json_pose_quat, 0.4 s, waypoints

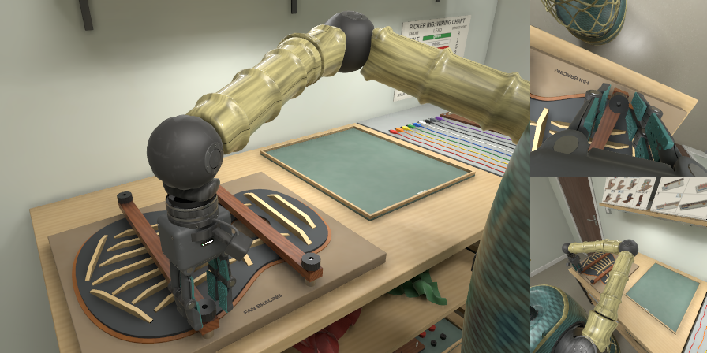R 444 330 90, 0 -1 -100, 6 100 -1, 38. Base. Camera 63 554 501, 66 -60 -45, -68 -73 -2
{"arm": {"position": [0.444, 0.330, 0.090], "rotation": [0.001, 0.032, 0.999, -0.003], "gripper": 0.038}, "base": [0.000, 0.000, 0.000]}

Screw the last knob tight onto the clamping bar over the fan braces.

{"arm": {"position": [0.444, 0.331, 0.090], "rotation": [0.002, -0.228, 0.974, -0.002], "gripper": 0.000}}
